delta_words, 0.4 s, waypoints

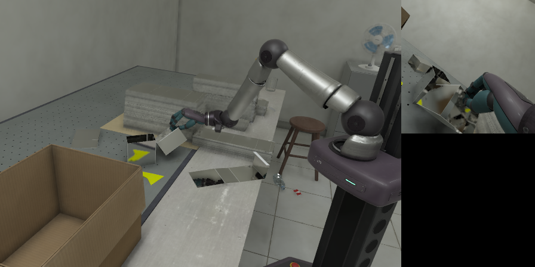R -65 561 1238, -72 69 3, -69 -72 3, 0, tips 15 43 124, 20 54 126, 4 54 125, -13 52 122, -28 52 109. Camera 679, 4 42 91, 100 -8 0

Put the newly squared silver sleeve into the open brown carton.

R right 10 up 50 near 10 cw 1t500509497i500491497m500500500r500499499l500501500
